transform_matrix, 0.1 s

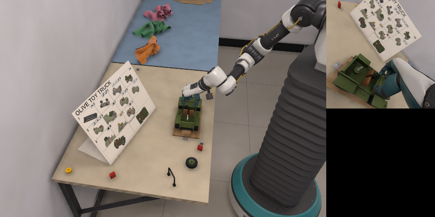R 354 -485 894, -10 -7 -99, 51 -86 1, 19, tips 15 24 125, 15 70 126, 7 44 74, -10 41 67, -22 39 59. Base. Camera 1227 88 1877, -54 -46 -70, -64 77 -1
matrix: 0.857 0.506 -0.099 0.354 0.502 -0.862 -0.069 -0.485 -0.120 0.009 -0.993 0.894; gripper: 0.019; thumb: 0.015 0.024 0.125; index: 0.015 0.070 0.126; middle: 0.007 0.044 0.074; ring: -0.010 0.041 0.067; little: -0.022 0.039 0.059
base: 0.000 0.000 0.000

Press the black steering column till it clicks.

matrix: 0.862 0.506 -0.021 0.351 0.506 -0.863 -0.013 -0.480 -0.025 0.000 -1.000 0.892; gripper: 0.018; index: 0.015 0.071 0.125; middle: 0.007 0.044 0.075; ring: -0.010 0.041 0.066; little: -0.021 0.039 0.059
